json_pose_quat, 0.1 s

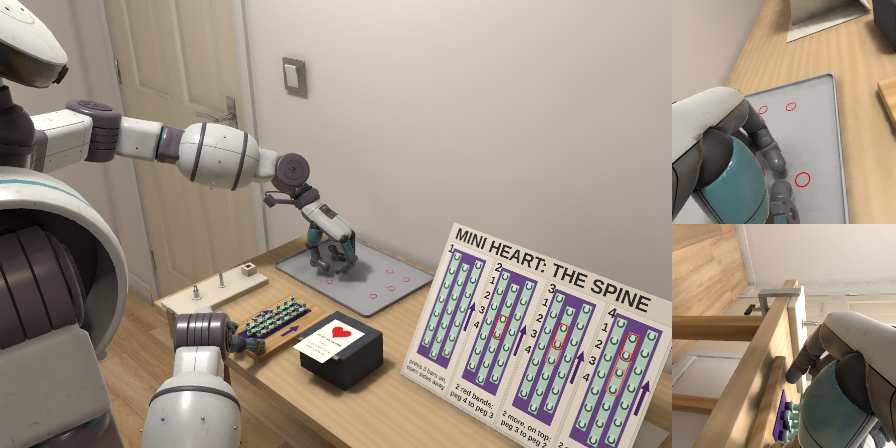R 463 191 29, 76 20 -62, -21 98 7, 43, tips 13 15 151, 21 103 153, 8 55 93. L 759 311 20, -9 -7 -99, -53 85 -1, 2, tips 24 -42 133, 27 -74 135, 8 -54 92. Camera 20 -893 832, 48 76 -44, 83 -55 -5
{"right": {"position": [0.463, 0.191, 0.029], "rotation": [0.430, -0.079, 0.896, 0.076], "gripper": 0.043, "thumb": [0.013, 0.015, 0.151], "index": [0.021, 0.103, 0.153], "middle": [0.008, 0.055, 0.093]}, "left": {"position": [0.759, 0.311, 0.020], "rotation": [0.051, 0.276, -0.960, 0.021], "gripper": 0.002, "thumb": [0.024, -0.042, 0.133], "index": [0.027, -0.074, 0.135], "middle": [0.008, -0.054, 0.092]}}

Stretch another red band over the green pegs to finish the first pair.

{"right": {"position": [0.464, 0.191, 0.013], "rotation": [0.419, -0.084, 0.902, 0.066], "gripper": 0.028, "thumb": [0.025, 0.018, 0.152], "index": [0.026, 0.098, 0.154], "middle": [0.009, 0.055, 0.093]}, "left": {"position": [0.759, 0.312, 0.018], "rotation": [0.052, 0.276, -0.960, 0.021], "gripper": 0.001, "thumb": [0.024, -0.043, 0.133], "middle": [0.009, -0.054, 0.092]}}
